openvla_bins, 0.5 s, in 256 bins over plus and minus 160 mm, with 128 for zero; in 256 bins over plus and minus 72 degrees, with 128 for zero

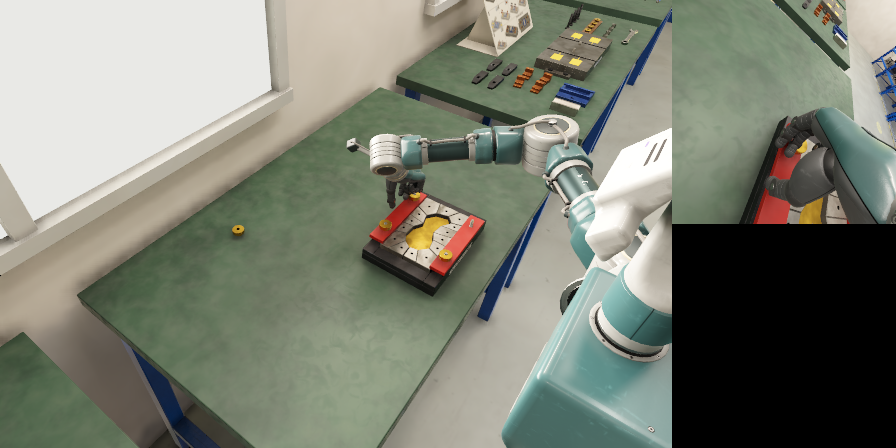R 159 -66 1203, 0 73 68, 62 -53 57, 34, tips 15 21 125, 24 73 125, 6 67 124, -10 40 66, -21 39 59. Base. Camera 1696, 2 -72 -69

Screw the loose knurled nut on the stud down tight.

143 114 142 128 128 128 100 128 128 128 128 128 128 128 127 128 128 128 128 128 128 128 128 128 128
